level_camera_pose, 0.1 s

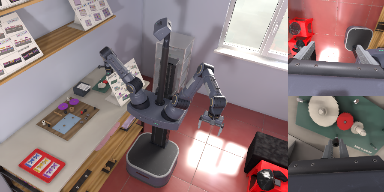R -292 1362 1877, 0 100 0, -12 0 99, 15. L 436 1033 939, 0 100 0, -89 0 45, 110. Base. Camera 1441, 3 64 77, 100 -4 0
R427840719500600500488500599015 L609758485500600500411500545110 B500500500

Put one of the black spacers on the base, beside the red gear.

R428841720500600501487499599008
